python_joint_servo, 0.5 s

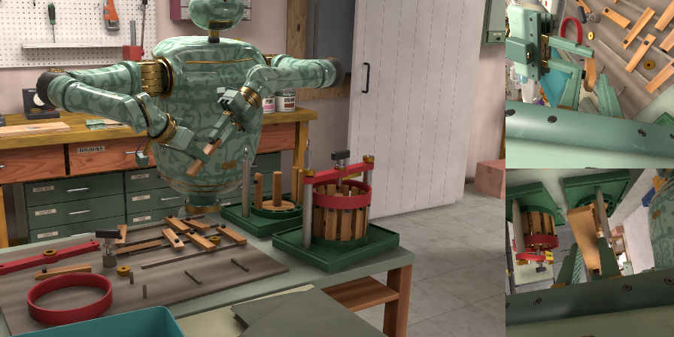R joints 102 78 -100 99 -63 87 70, 426 -297 244, -7 79 -61, -100 -9 0, 24. L joints 101 -2 -91 89 99 -47 111, 422 -242 278, 7 -75 -65, -6 65 -76, 23. Torso joints 320. Base. Camera 1511 -1031 570, -74 62 -26, 64 77 1
right.servo_j([1.779, 1.353, -1.748, 1.735, -1.097, 1.515, 1.224])
right.gripper.move(0.024)
left.servo_j([1.765, -0.029, -1.587, 1.548, 1.726, -0.815, 1.939])
left.gripper.move(0.023)
torso.move(0.320)
base.move(0.000, 0.000, 0.000)

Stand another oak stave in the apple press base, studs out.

right.servo_j([1.780, 1.353, -1.747, 1.742, -1.092, 1.511, 1.233])
right.gripper.move(0.042)
left.servo_j([1.754, -0.034, -1.587, 1.541, 1.722, -0.807, 1.928])
left.gripper.move(0.000)
